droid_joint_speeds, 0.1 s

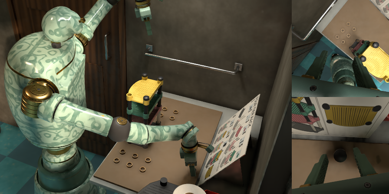R joints 81 8 -89 35 97 -77 53, 670 -155 42, 20 -1 -98, -2 -100 0, 52. L joints 147 55 -101 106 163 -132 110, 423 288 479, 21 4 -98, 19 -98 1, 52. Torso joints 317. Base. Camera 552 -1130 1114, -8 81 -59, 99 11 2

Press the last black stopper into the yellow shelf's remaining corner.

[-0.01, 0.01, -0.01, 0.03, -0.02, 0.01, 0.03, 0.52, 0.00, 0.00, 0.00, 0.00, 0.00, 0.00, 0.00, 0.52, 0.000, 0.000, 0.000, 0.00]
